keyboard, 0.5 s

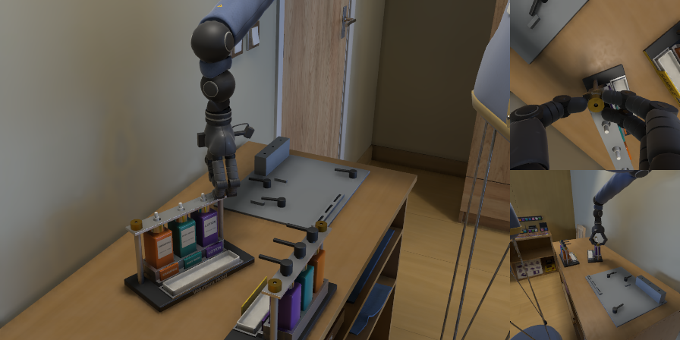R -79 675 1295, 0 100 0, 32 0 -95, 22, tips 0 -24 159, 15 20 160, -15 21 160. Base. Camera 841, 0 43 90, 100 -1 0

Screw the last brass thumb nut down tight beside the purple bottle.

> a2 s1 q52 index 0 1 0
